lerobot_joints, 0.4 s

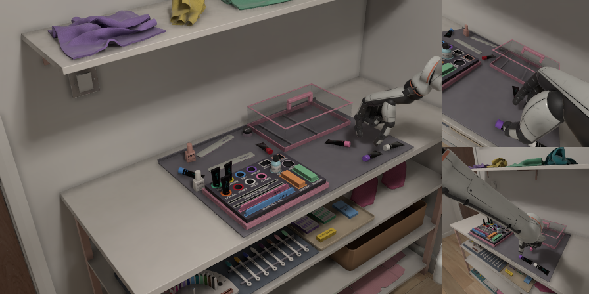R joints 48 1 131 54 38 -84, 480 -245 92, 13 23 -96, 94 -34 5, 26, tips 21 33 177, 22 99 178, 9 62 106, -14 57 94, -30 56 85. Torso joints 436. Base. Camera 153 1184 931, 45 -72 -52, -86 -51 -5
{"j1.pos": 47.7, "j2.pos": 1.2, "j3.pos": 131.0, "j4.pos": 54.4, "j5.pos": 37.8, "j6.pos": -84.5, "grip.pos": 19, "thumb_x.pos": 21.2, "thumb_y.pos": 33.2, "thumb_z.pos": 176.8, "index_x.pos": 21.7, "index_y.pos": 99.3, "index_z.pos": 177.9, "middle_x.pos": 8.8, "middle_y.pos": 62.0, "middle_z.pos": 105.6, "ring_x.pos": -14.2, "ring_y.pos": 57.0, "ring_z.pos": 93.6, "little_x.pos": -30.3, "little_y.pos": 55.7, "little_z.pos": 84.6, "t1.pos": 435.5, "forward.pos": 0.0, "left.pos": 0.0, "turn_left.pos": 0.0}

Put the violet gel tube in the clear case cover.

{"j1.pos": 52.2, "j2.pos": 3.0, "j3.pos": 129.6, "j4.pos": 51.0, "j5.pos": 41.6, "j6.pos": -87.8, "grip.pos": 19, "thumb_x.pos": 21.3, "thumb_y.pos": 33.3, "thumb_z.pos": 176.2, "index_x.pos": 21.1, "index_y.pos": 99.0, "index_z.pos": 177.8, "middle_x.pos": 8.7, "middle_y.pos": 61.8, "middle_z.pos": 105.5, "ring_x.pos": -14.3, "ring_y.pos": 57.7, "ring_z.pos": 93.1, "little_x.pos": -29.9, "little_y.pos": 55.7, "little_z.pos": 84.6, "t1.pos": 435.6, "forward.pos": -0.1, "left.pos": 0.0, "turn_left.pos": 0.0}
